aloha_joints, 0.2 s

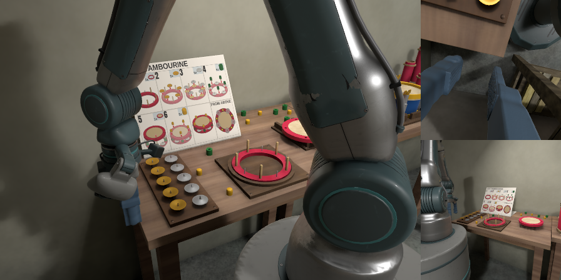R joints -51 19 131 3 31 -49, 269 306 58, -4 0 -100, -99 -13 4, 41. Torso joints 45. Camera -230 273 491, 85 -23 -48, -27 -96 -1
[-0.892, 0.333, 2.284, 0.052, 0.547, -0.850, 0.46, 0.045]

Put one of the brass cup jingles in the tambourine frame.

[-0.860, 0.332, 2.288, 0.026, 0.553, -1.017, 0.46, 0.045]
